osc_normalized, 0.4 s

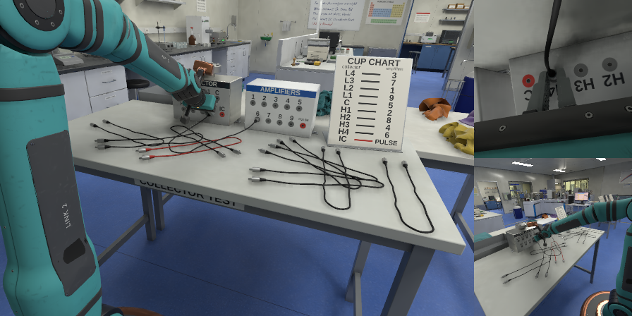R 792 24 54, 80 -4 -60, 4 100 0, 12. Camera -181 -386 364, 86 26 -43, 30 -95 3

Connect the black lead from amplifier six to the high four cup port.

[-0.002, 0.003, -0.005, 0.000, 0.000, 0.000, 1.00]
